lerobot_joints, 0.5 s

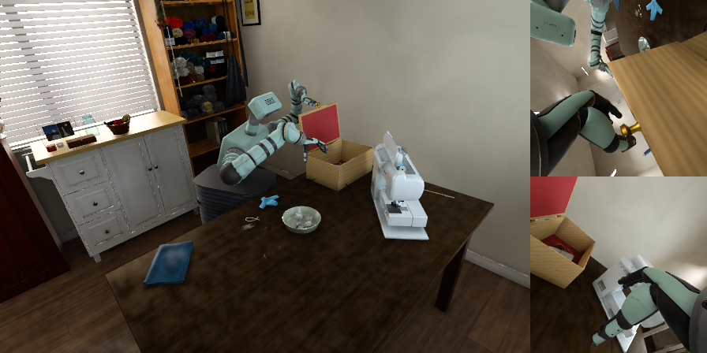R joints 102 91 -44 115 124 -71 33, 546 -183 292, 19 18 -97, 70 67 26, 81, tips 12 -10 103, 18 88 105, 3 90 105. L joints 40 86 52 127 137 -87 -26, 426 276 401, 92 -6 -40, 3 100 -8, 22, tips 13 -15 104, 13 -64 105, 5 -36 62. Torso joints 77. Base. Camera 859 -1364 845, -39 79 -47, 91 40 -8
{"right_j1.pos": 101.5, "right_j2.pos": 91.1, "right_j3.pos": -43.9, "right_j4.pos": 115.1, "right_j5.pos": 123.8, "right_j6.pos": -70.9, "right_j7.pos": 33.0, "right_grip.pos": 100, "right_thumb_x.pos": 12.5, "right_thumb_y.pos": -10.4, "right_thumb_z.pos": 103.2, "right_index_x.pos": 17.9, "right_index_y.pos": 87.7, "right_index_z.pos": 104.7, "right_middle_x.pos": 3.3, "right_middle_y.pos": 89.8, "right_middle_z.pos": 105.4, "left_j1.pos": 40.2, "left_j2.pos": 86.5, "left_j3.pos": 52.0, "left_j4.pos": 126.7, "left_j5.pos": 136.6, "left_j6.pos": -86.7, "left_j7.pos": -26.3, "left_grip.pos": 28, "left_thumb_x.pos": 12.8, "left_thumb_y.pos": -15.0, "left_thumb_z.pos": 104.2, "left_index_x.pos": 12.9, "left_index_y.pos": -63.6, "left_index_z.pos": 105.0, "left_middle_x.pos": 4.9, "left_middle_y.pos": -36.3, "left_middle_z.pos": 62.3, "t1.pos": 77.2, "forward.pos": 0.0, "left.pos": 0.0, "turn_left.pos": 0.0}

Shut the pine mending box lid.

{"right_j1.pos": 101.5, "right_j2.pos": 91.1, "right_j3.pos": -43.9, "right_j4.pos": 115.1, "right_j5.pos": 123.8, "right_j6.pos": -70.9, "right_j7.pos": 32.9, "right_grip.pos": 100, "right_thumb_x.pos": 12.6, "right_thumb_y.pos": -10.7, "right_thumb_z.pos": 103.5, "right_index_x.pos": 18.0, "right_index_y.pos": 89.6, "right_index_z.pos": 104.6, "right_middle_x.pos": 3.3, "right_middle_y.pos": 90.0, "right_middle_z.pos": 105.3, "left_j1.pos": 40.3, "left_j2.pos": 85.7, "left_j3.pos": 49.6, "left_j4.pos": 126.4, "left_j5.pos": 134.6, "left_j6.pos": -85.1, "left_j7.pos": -28.2, "left_grip.pos": 28, "left_thumb_x.pos": 12.7, "left_thumb_y.pos": -15.5, "left_thumb_z.pos": 104.0, "left_index_x.pos": 12.9, "left_index_y.pos": -63.5, "left_index_z.pos": 104.9, "left_middle_x.pos": 4.8, "left_middle_y.pos": -36.4, "left_middle_z.pos": 62.5, "t1.pos": 77.2, "forward.pos": 0.1, "left.pos": 0.2, "turn_left.pos": 0.0}
